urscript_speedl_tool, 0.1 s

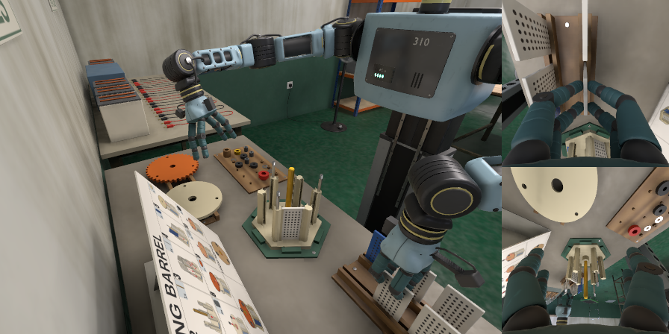R -104 331 637, 36 91 -21, 50 0 87, 112, tips 19 -66 131, 19 66 131, -19 66 131, -19 -66 131. L 257 431 278, 0 100 0, -87 0 -50, 3, tips 18 9 131, 19 -10 131, -19 -9 132, -19 10 131. Base. Camera 538, 0 54 84, 100 1 0

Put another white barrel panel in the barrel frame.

speedl(in_tool([0.000, 0.000, 0.000, 0.00, 0.00, 0.00]), a=5) # right
rq_move(0) # right
set_thumb([0.000, 0.000, 0.000]) # right
set_index([0.000, 0.000, 0.000]) # right
set_middle([0.000, 0.000, 0.000]) # right
set_ring([0.000, 0.000, 0.000]) # right
speedl(in_tool([-0.001, 0.001, -0.081, 0.00, 0.00, 0.00]), a=5) # left
rq_move(255) # left
set_thumb([0.000, -0.010, -0.018]) # left
set_index([0.000, 0.030, -0.028]) # left
set_middle([0.000, 0.067, -0.026]) # left
set_ring([0.000, -0.067, -0.026]) # left
set_base([0.000, 0.000, 0.00])
